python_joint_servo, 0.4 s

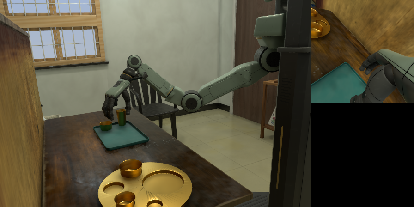R joints -60 56 76 28 -104 -35, 344 661 853, 0 0 -100, -31 95 0, 76, tips 19 8 149, 31 104 150, 8 104 150, -13 48 79. Torso joints 364. Base. Camera -744 913 1185, 90 -36 -25, -39 -92 -5
arm.servo_j([-1.041, 0.975, 1.329, 0.489, -1.811, -0.608])
arm.gripper.move(0.076)
arm.move_thumb(0.019, 0.008, 0.149)
arm.move_index(0.031, 0.104, 0.150)
arm.move_middle(0.008, 0.104, 0.150)
arm.move_ring(-0.013, 0.048, 0.079)
torso.move(0.364)
base.move(0.000, 0.000, 0.000)

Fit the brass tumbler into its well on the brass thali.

arm.servo_j([-0.903, 1.063, 1.152, 0.536, -1.781, -0.741])
arm.move_thumb(0.020, 0.008, 0.149)
arm.move_ring(-0.013, 0.049, 0.079)
